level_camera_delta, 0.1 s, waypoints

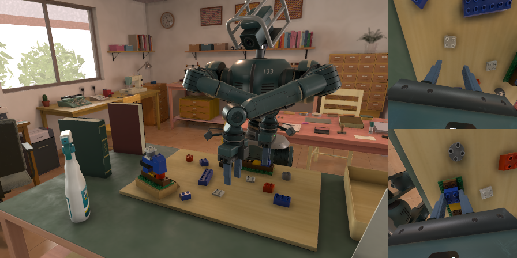R 271 411 901, -1 100 0, -45 0 -89, 30. L 115 391 729, 0 100 0, 63 0 78, 50. Base. Camera 474, -1 29 96, 100 3 0

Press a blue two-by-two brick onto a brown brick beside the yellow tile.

R500502500500499499497 L500500500500499500500 B500500500
